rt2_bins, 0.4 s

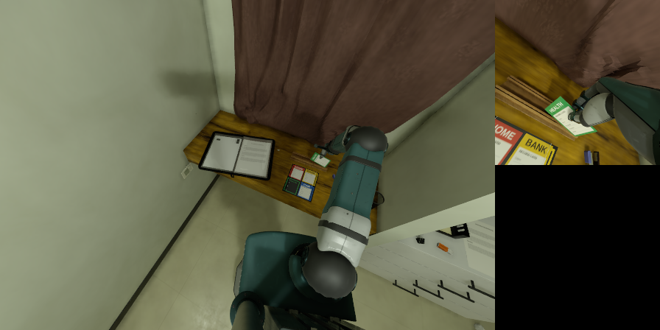R 702 -187 913, -4 9 -99, 91 -40 -7, 0, tips 16 42 124, 22 54 125, 5 54 125. Base. Camera 11 183 1735, 56 8 -82, 14 -99 0

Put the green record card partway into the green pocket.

0 86 169 121 173 149 63 255 128 128 128 128 128 128 128 128 128 128 128 128
